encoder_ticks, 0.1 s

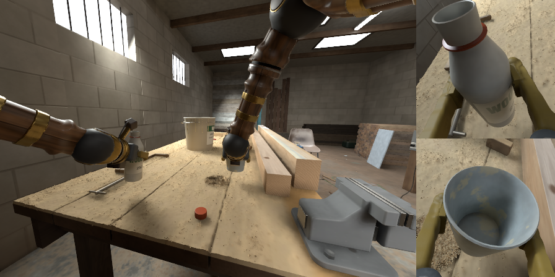R joints 118 14 1 95 41 50 158, 613 -433 106, 67 -59 -44, -66 -75 0, 86. L joints 95 0 54 63 11 30 -72, 714 -67 143, 86 -38 -34, -44 -89 -11, 54. Torso joints 356. Camera 169 -46 278, 86 -49 -16, -50 -87 1
3396,2204,2062,3131,2510,2618,3847,86,3131,2052,2664,2769,2174,2393,1227,54,356

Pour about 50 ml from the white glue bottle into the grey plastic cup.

3435,2271,2144,3249,2368,2692,3815,83,3185,2047,2616,2851,2175,2435,1176,50,356
